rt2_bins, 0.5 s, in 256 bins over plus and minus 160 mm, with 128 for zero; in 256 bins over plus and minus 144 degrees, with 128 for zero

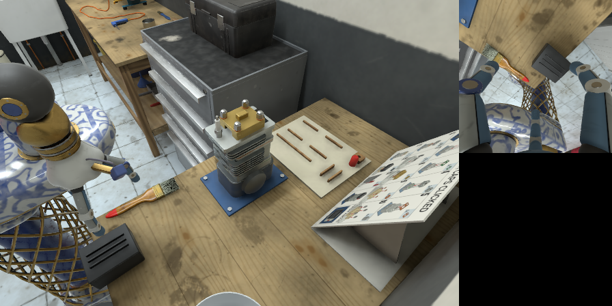R 140 -338 201, 1 2 -100, -99 -16 -1, 126, tips 0 -73 148, 61 35 149, -60 35 149. Base. Camera 215 -724 622, 35 58 -73, 83 -56 -4

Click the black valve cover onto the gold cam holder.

0 115 119 55 128 128 123 7 128 128 128 128 128 128 128 128 128 128 128 128
